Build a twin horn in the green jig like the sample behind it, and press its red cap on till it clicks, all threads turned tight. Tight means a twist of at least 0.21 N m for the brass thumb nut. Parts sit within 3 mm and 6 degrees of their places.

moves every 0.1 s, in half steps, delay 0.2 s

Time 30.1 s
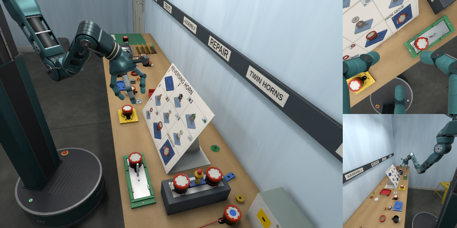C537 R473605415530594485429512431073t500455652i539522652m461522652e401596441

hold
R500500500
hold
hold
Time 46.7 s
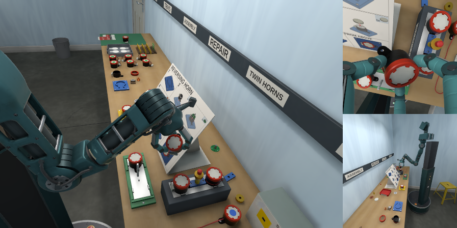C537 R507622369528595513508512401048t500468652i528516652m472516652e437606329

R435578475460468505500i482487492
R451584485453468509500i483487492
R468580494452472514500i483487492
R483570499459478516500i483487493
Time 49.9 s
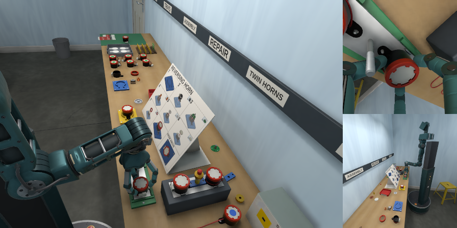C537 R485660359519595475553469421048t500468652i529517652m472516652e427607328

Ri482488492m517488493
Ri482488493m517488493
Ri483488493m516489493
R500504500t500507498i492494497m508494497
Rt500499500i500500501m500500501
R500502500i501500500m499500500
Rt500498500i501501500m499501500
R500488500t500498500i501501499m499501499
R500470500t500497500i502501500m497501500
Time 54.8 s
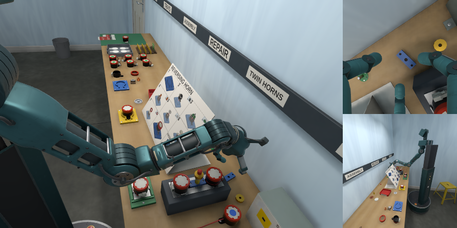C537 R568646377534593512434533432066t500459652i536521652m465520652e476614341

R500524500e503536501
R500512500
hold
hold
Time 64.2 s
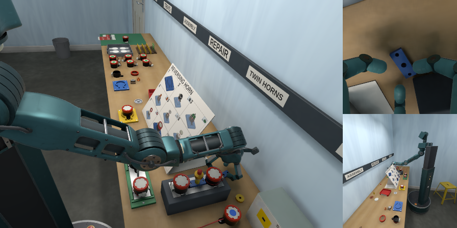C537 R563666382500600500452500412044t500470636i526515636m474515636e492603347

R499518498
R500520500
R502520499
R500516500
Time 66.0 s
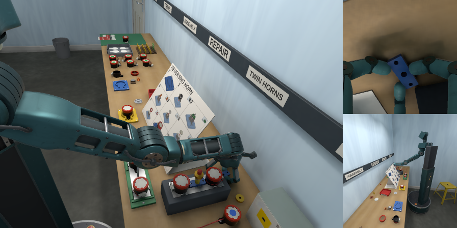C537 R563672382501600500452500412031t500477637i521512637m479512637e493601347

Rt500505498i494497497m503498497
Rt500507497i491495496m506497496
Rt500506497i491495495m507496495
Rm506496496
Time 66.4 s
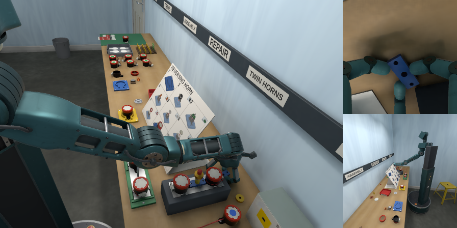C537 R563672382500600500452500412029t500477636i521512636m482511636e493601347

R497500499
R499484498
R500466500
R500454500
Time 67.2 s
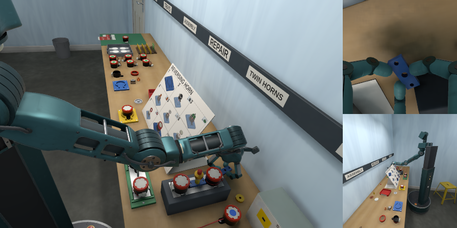C537 R563663382501600500452500412027t500479635i521512635m483510635e491604347

R494460496501498497500
R494456494
R491452492501500497500
R487442487503498495500
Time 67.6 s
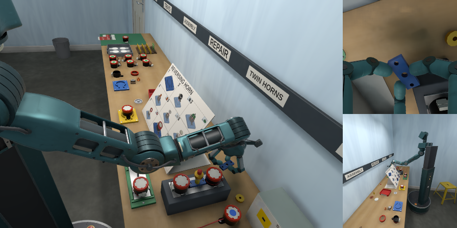C537 R562653381502600501453502412027t500479635i521512635m483510635e490606346

R482434483504496492500
R472426473506496487500
R461426464507494483500
R445430453510490478500
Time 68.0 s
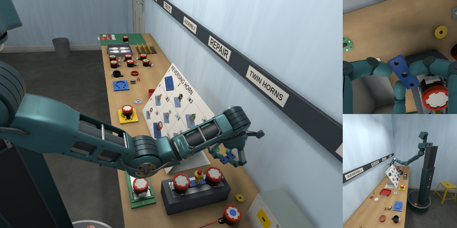C537 R560642378506600503454505411027t500479635i521512635m483510635e489608344

R429438445510486473500
R420456448508482472500
R418476462504478473500
R422496488496474482500
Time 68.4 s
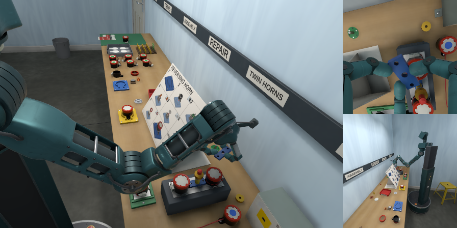C537 R549626369523597511463519409027t500479635i521512635m483510635e481618337

R427514514489468491500
R430536536485462499500
R429554547484458503500
R428568543489458504500
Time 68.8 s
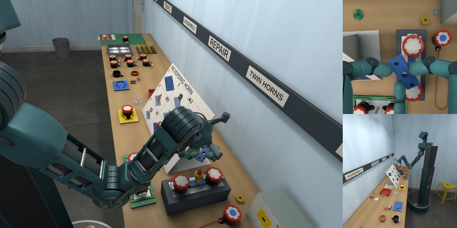C537 R530625367534593515488520403027t500479635i521512635m483510635e467628334

R427578534492462502500
R435582526495472504500
R445578518497482503500
R459564511
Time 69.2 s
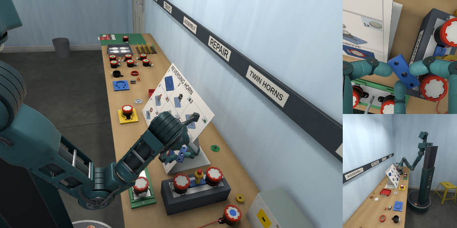C537 R514641375528595516516512402027t500479635i521512635m483510635e453634335

R475544506500498500500
R488522502
hold
hold
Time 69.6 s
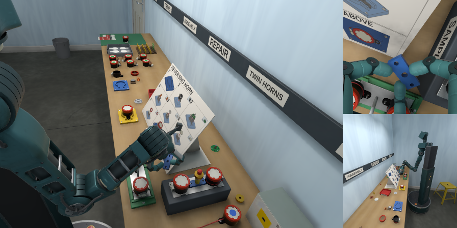C537 R506653377527595516522511403027t500479635i521512635m483510635e443637333

hold
R500496500
R500488500e503490501
R500478500e502478499
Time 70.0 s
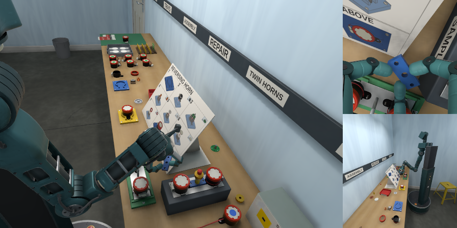C537 R506653377527595516522511403027t500479635i521512635m483510635e443637333

R500468500e500466500
R500458500e503460501
R500448500e507456502
R500450500e507456502
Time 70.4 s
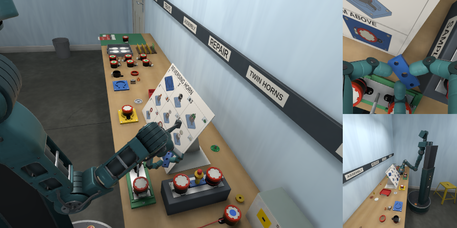C537 R506646377527595516522511403027t500479635i521512635m483510635e444631333

R500456500e503458501
R500460500e500460500
R500460500e502460499
R500462500e500460500
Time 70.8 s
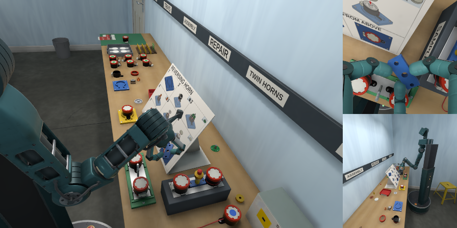C537 R506636377527595517522511403027t500479635i521512635m483510635e445622333

R500460500e500460500
R500462500e500460500
R500460500e500460500
R500464500e497460499
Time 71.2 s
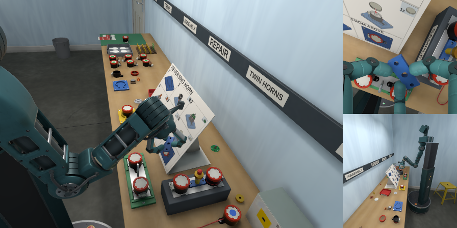C537 R506628377527595516522511403027t500479635i521512635m483510635e445615333

R500458500e500458500
R500458500e500458500
R500458500e500458500
R500462500e499460498
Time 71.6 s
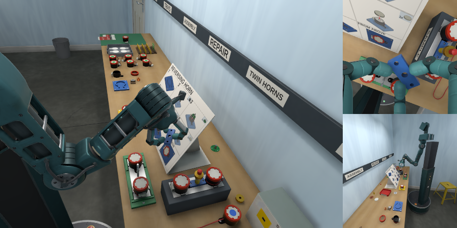C537 R506618377527595517522511403027t500479635i521512635m483510635e445604333

R500462500e500460500
R500460500e500460500
R500464500e497460499
R500472500e492462496
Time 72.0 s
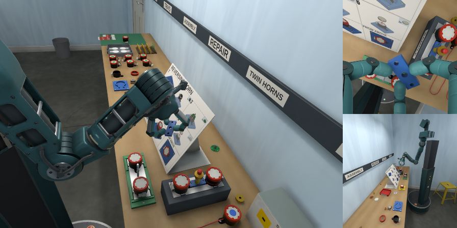C537 R506610377527595516522511403027t500479635i521512635m483510635e444597333

R499486498e495476497
hold
hold
hold
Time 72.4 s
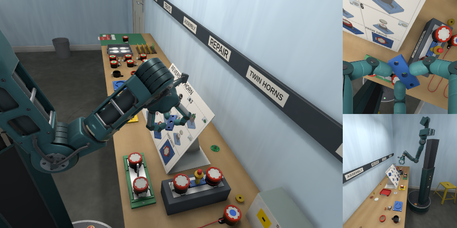C537 R506606377527595516522511403027t500479635i521512635m483510635e443590333

hold
R485518499500498500500
R469544495500494500500
R453570490497486499500
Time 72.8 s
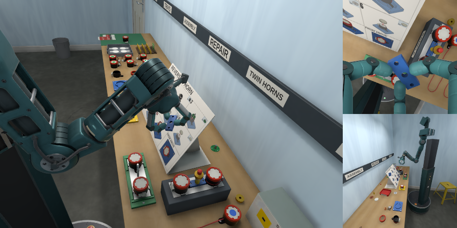C537 R505607377526595517522511403027t500479635i521512635m483510635e442590332

R441584488496478499500
R439590488489470504500
R444590491482460508500
R449586493478454516500
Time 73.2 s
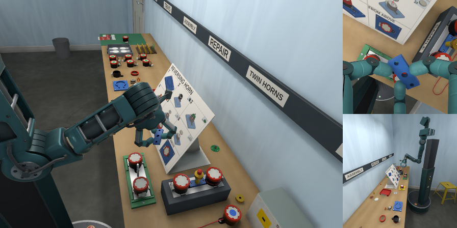C537 R495622375524596517534508406027t500479635i521512635m483510635e431592329

R454578494477454520500
R463566495480458521500
R472552497483466518500
R480540498489480512500
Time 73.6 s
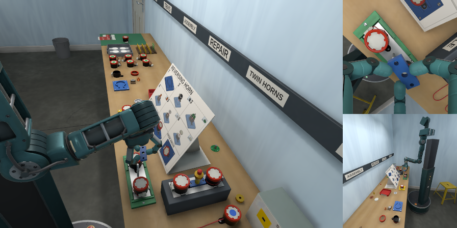C537 R484640373509599507563500422027t500479635i521512635m483510635e429592328

R489528499494490506500
R496514499
hold
hold
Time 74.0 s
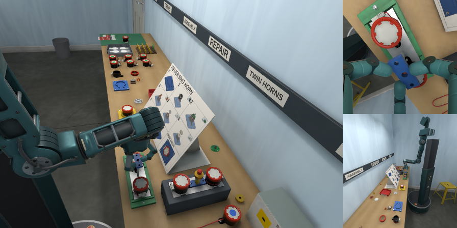C537 R480649373500600500573500432027t500479635i521512635m483510635e434592331

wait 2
R500500500
R499504498503502497500
R499508496504504494500
R499510496
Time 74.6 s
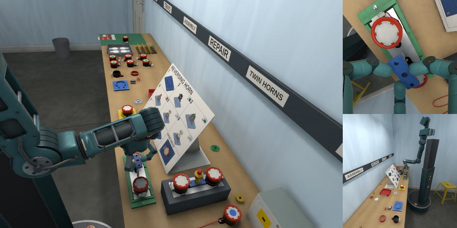C537 R480649373501600500573500431027t500479635i521512635m483510635e434592331

R499510498
R500510500
R501510502
R500510500
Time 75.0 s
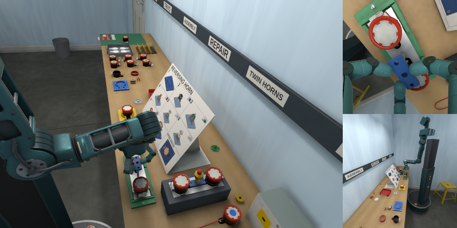C537 R480651372503600502572499430027t500479635i521512635m483510635e432592330

R500508500
R500506500
R500506500
R500508500
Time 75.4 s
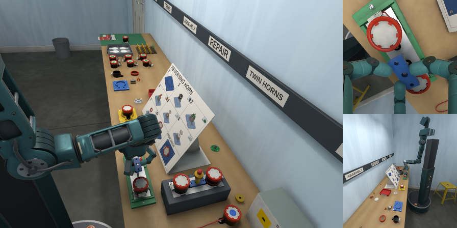C537 R480653373503600502572499430027t500479635i521512635m483510635e432592330

R500510500
R500512500
R500512500
R500510500
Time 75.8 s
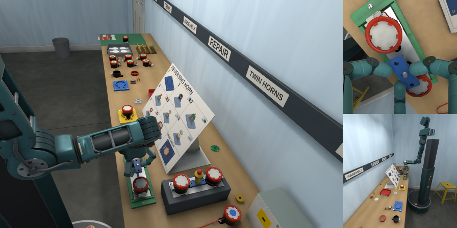C537 R480655373503600502572499430027t500479635i521512635m483510635e432592330

R499510498
R499512498
R500512500
R500512500
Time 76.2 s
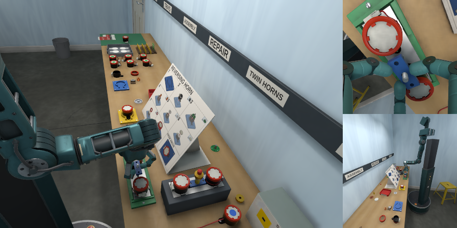C537 R480658372503600502572499430027t500479635i521512635m483510635e432592330

R500510500
R500510500
R500512500
R500512500
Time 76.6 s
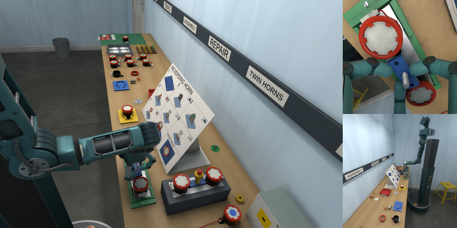C537 R480660372503600502572499430027t500479635i521512635m483510635e432592330

R500510500
R500510500
R500510500
R500512500
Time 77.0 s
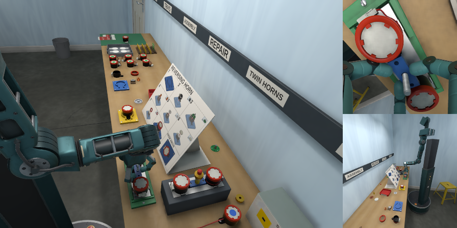C537 R480663372503600502572499430027t500479635i521512635m483510635e433592330

R500512500
R500510500
R500510500
R500512500
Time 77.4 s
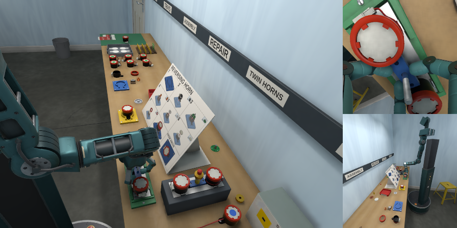C537 R480665372503600502572499430027t500479635i521512635m483510635e433592331

R500512500
R500510500
R500510500
R500508500
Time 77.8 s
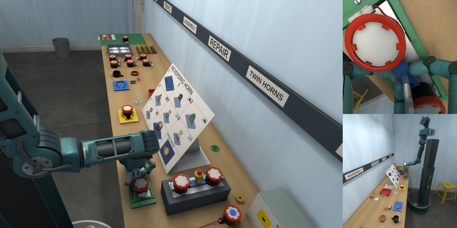C537 R480667372503600502572499430027t500479635i521512635m483510635e434592331

R500508500
hold
hold
Ri491495497m503498499
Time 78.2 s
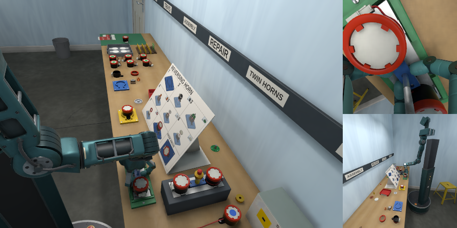C537 R480669373503600502572499430025t500481633i521512635m485509633e434592331

Rt500501500
hold
Rt500499501i494497498m501500500
R497502499t500495502i499500500m495503502
Rt500492503i503502501m491505503
R497498499t500492503m491505503
R500484500t500493502i503502501m492505502
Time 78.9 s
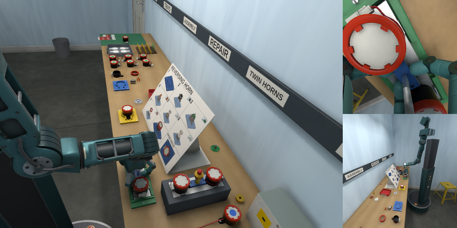C537 R480668373503600502572499430028t500478635i522512636m483510634e434592331

R500464500
R500438500t500499500m499501500
R500422500502500499500t500501500m501499500
R504428507503492495500
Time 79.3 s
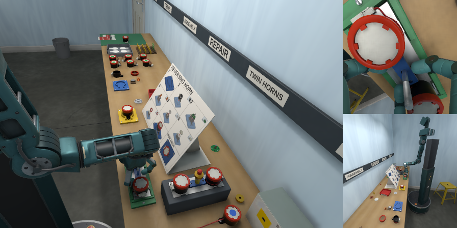C537 R480663373503600502572499430042t500470637i525514637m474515637e432592330

R513442515506480487500
R528460527509460476500
R539476536510444465500
R545490540508434460500
